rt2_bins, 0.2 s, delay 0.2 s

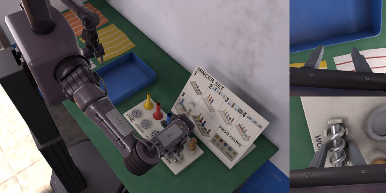R 361 -396 36, 0 0 -100, 99 10 0, 45. L 285 246 112, 0 0 -100, -98 20 0, 59. Base. Camera -53 -831 1267, 31 51 -80, 85 -53 -1

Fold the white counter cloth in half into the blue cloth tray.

0 126 128 151 128 128 128 145 128 128 128 128 128 128 118 128 128 128
